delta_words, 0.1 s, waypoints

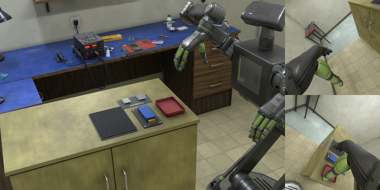R 173 617 1331, 0 100 0, -92 0 -39, 96, tips 15 -12 123, 21 106 124, 4 106 125, -13 107 122, -28 104 102. L 374 701 974, 0 100 0, 92 0 39, 96, tips 15 12 123, 21 -106 124, 4 -106 125, -13 -107 122, -28 -104 102. Base. Camera 918, -2 49 87, 100 5 0

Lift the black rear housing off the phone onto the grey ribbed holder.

R near 1 L left 9 down 24 near 15 tipaway 5 ccw 3 tipleft 3 B500500500
